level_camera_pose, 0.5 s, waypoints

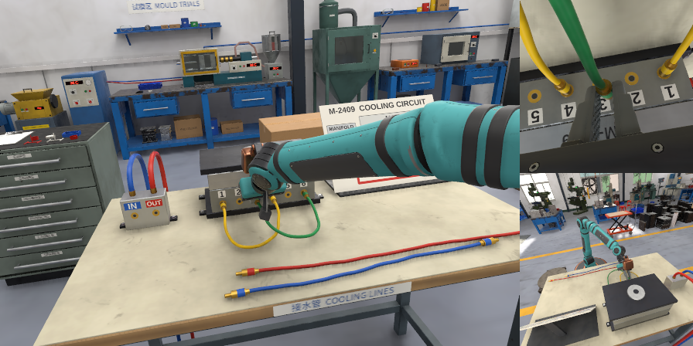R -38 411 877, -21 67 71, -96 0 -28, 14. Camera 1344, -2 36 93, 100 7 0
R491603469479567571404500472014

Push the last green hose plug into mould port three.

R492610476487567573401500483000
